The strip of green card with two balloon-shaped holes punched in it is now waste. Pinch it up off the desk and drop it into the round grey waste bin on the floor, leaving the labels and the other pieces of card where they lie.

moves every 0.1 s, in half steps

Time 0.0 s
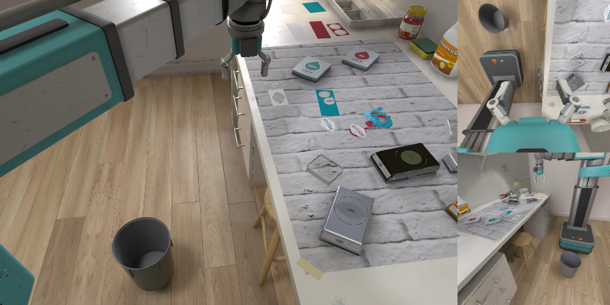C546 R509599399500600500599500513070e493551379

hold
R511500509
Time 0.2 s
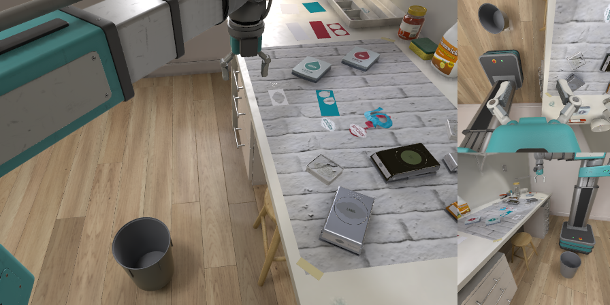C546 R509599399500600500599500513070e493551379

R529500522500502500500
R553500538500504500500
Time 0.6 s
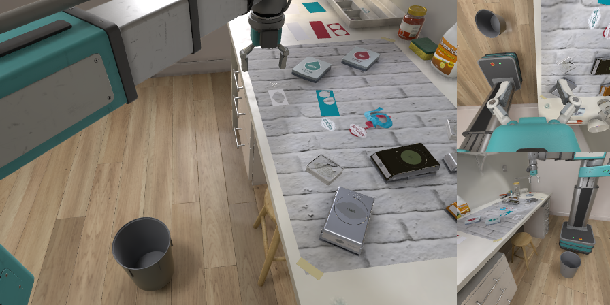C546 R522599408500600500600500509070e503551387

R588500563500508500500
R586500562500506500500
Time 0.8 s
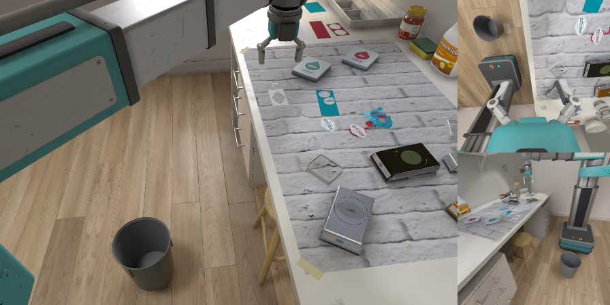C546 R531599415500600500600500506070e512551395

R585500560500506500500
R585500560501508499500
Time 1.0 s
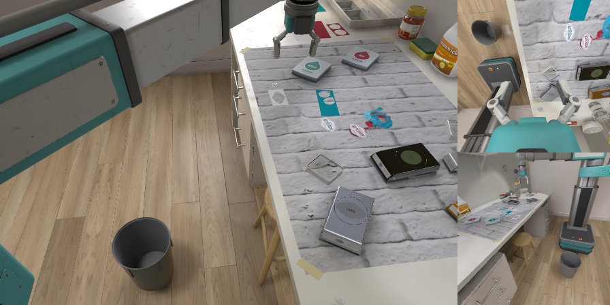C546 R541599422500600500600500504070e521551401

R586500562501508499500
R586500562500506500500
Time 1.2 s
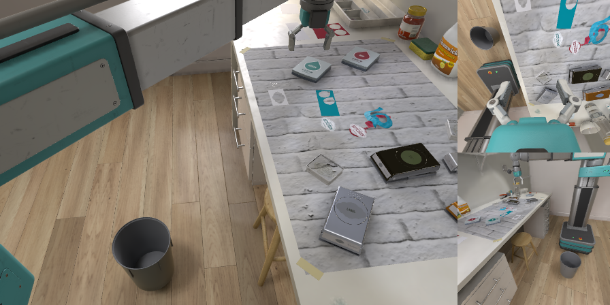C546 R550599429500600500600500501070e530551408

R586500562500506500500
R585500560500508500500
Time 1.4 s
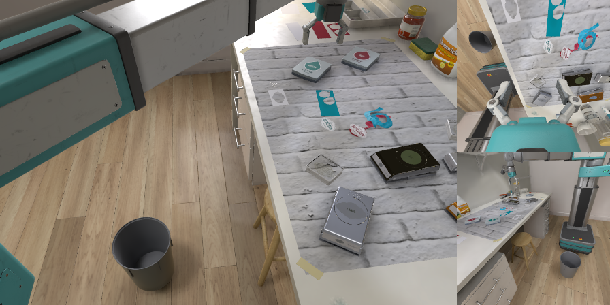C546 R560599435500600500600500498070e540551415

R586500559501508499500
R575500553501506499500
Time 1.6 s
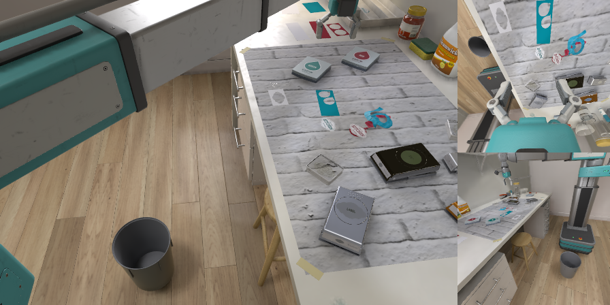C546 R569599442500600500600500496070e549551422

R558500541500504500500
R532498525
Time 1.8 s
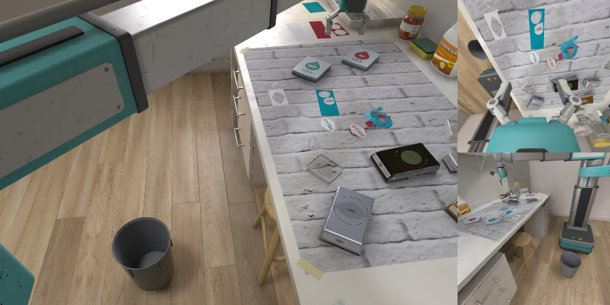C546 R574600446500600500600500494070e555551427

R511500509
hold
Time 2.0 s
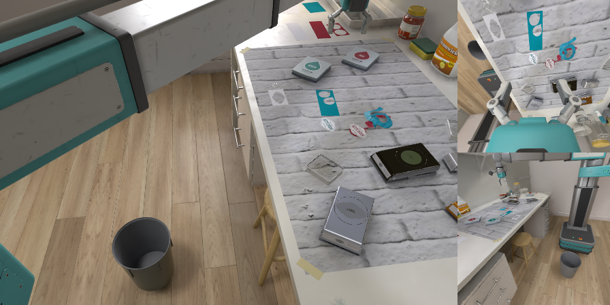C546 R575599446500600500600500494070e557551428

hold
R500500500
R500502500
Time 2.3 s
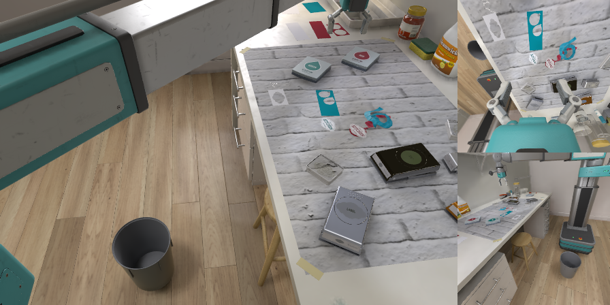C546 R575599446500600500600500494070e557551428

R500510500e500510500
R500520500e500522500
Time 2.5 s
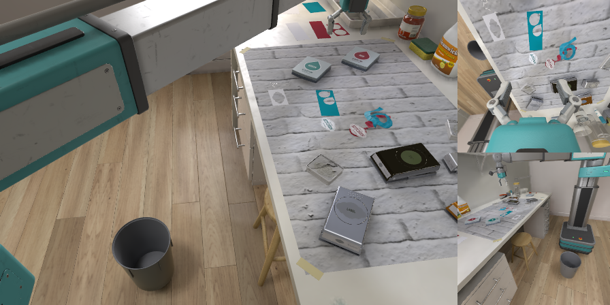C546 R575600446500600500600500494070e557552428

R500532500e500532500
R500542500e500540500
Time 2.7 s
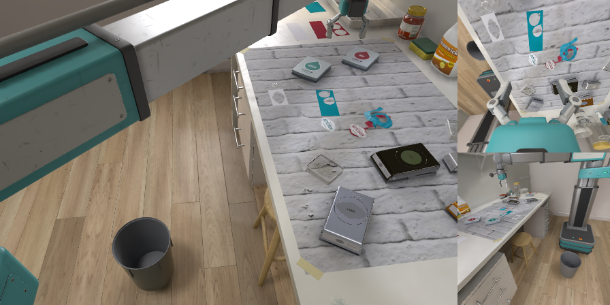C546 R575603446500600500600500494070e557555428

R500550500e500544500
R500558500e500544500
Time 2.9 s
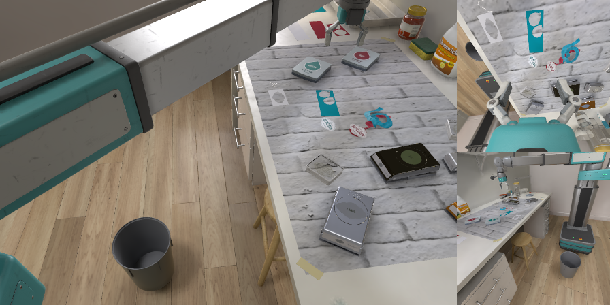C546 R575609446500600500600500494070e557560428

R500556500e500544500
R500558500e500544500
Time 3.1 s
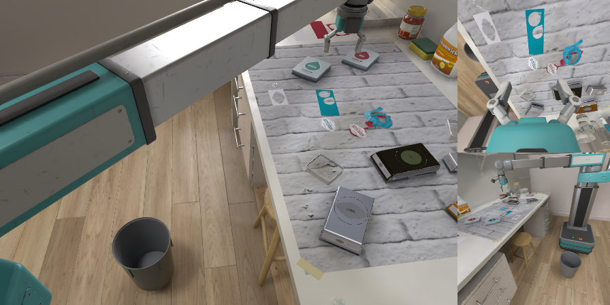C546 R575614446500600500600500494070e557565428

R500556500e500544500
R500556500e500544500
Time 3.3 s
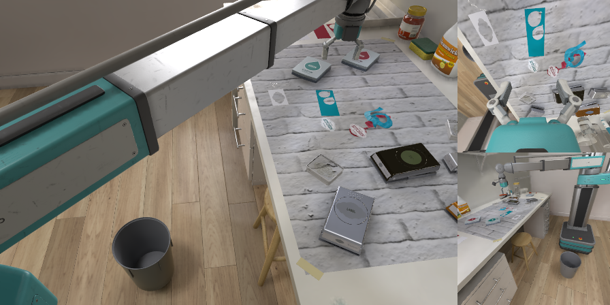C546 R575619446500600500600500494070e557570428

R500558500e500544500
R500558500e500544500
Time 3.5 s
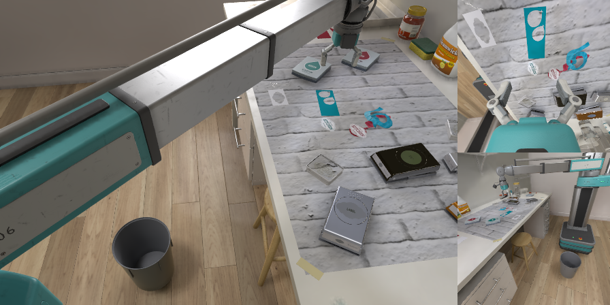C546 R575624446500600500600500494070e557575428

R500558500e500544500
R500556500e499544499
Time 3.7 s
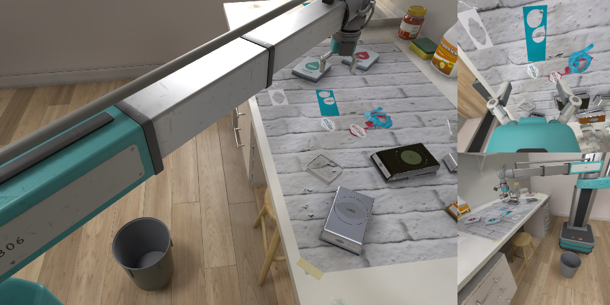C546 R575629446500600500600500494070e557580428

R500558500e499544499
R500556500e499544499
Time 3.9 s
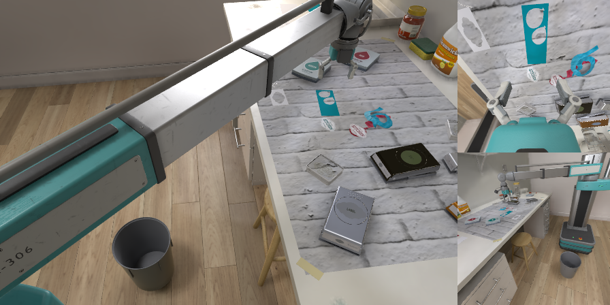C546 R575634446500600500600500494070e557585428

R500556500e499544499
R500556500e499544499
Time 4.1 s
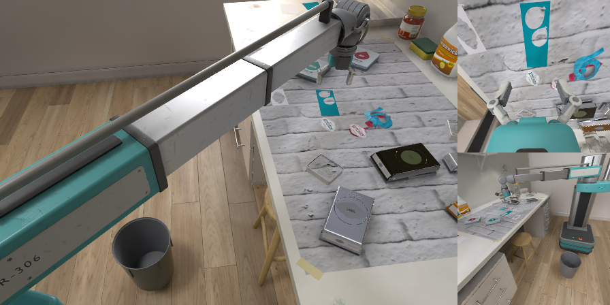C546 R575639446500600500600500494070e557590428

R500556500e499544499
R500558500e499544499
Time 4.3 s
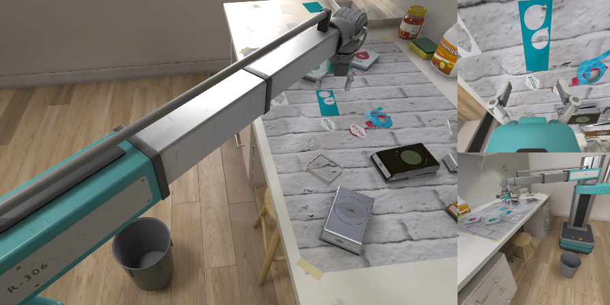C546 R575644446500600500600500494070e557595428

R500554500e499544499
R500548500e499544499
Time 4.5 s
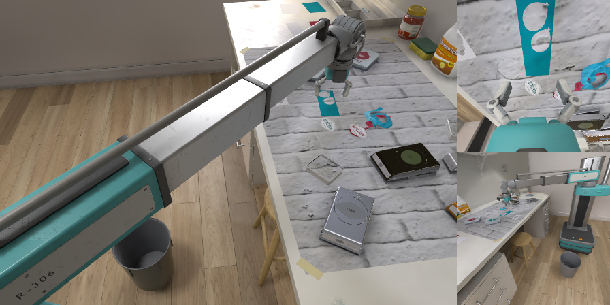C546 R575649446500600500600500494070e557600428

R500536500e499536499
R500520500e499520499
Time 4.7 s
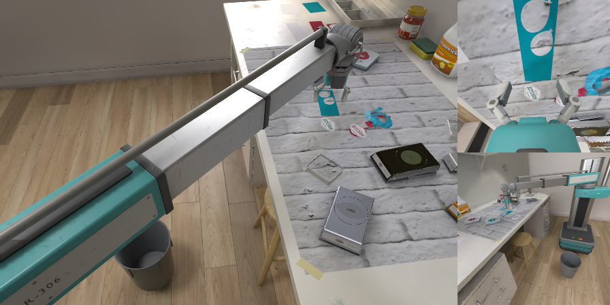C546 R575653446500600500600500494070e557604428

hold
hold
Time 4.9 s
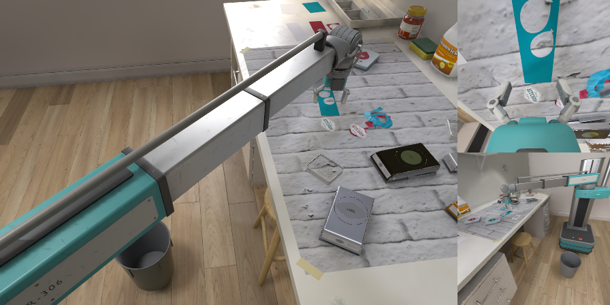C546 R575654446500600500600500494070e557605428

R507498504
R514500509
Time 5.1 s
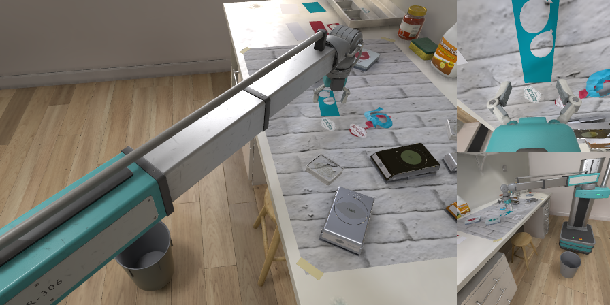C546 R575654447500600500600500494070e557605429

R510500507
R503500503
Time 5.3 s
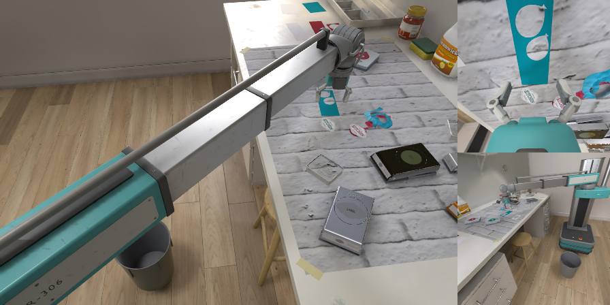C546 R577654448500600500600500494070e559605430

hold
hold
hold
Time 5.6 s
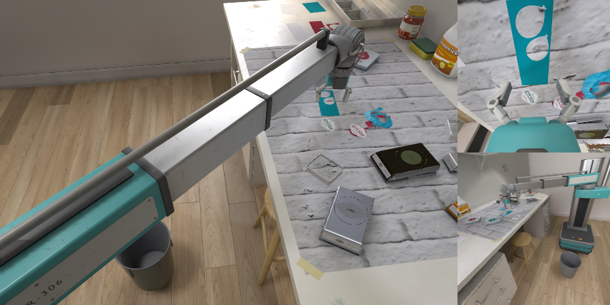C546 R577654448500600500600500494070e559605430

R500510500e499510499
R500524500e499526499
